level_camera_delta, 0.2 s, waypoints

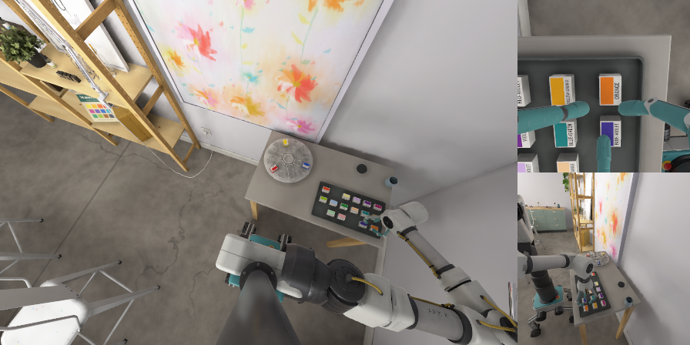R 561 1080 142, -1 100 0, -78 0 -62, 37, tips 0 -25 200, 21 12 199, -21 12 200. Base. Camera 1129, -1 93 36, 100 1 0

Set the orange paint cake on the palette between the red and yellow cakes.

R517506482500500500499t500500500i500500500m500500500 B500500500
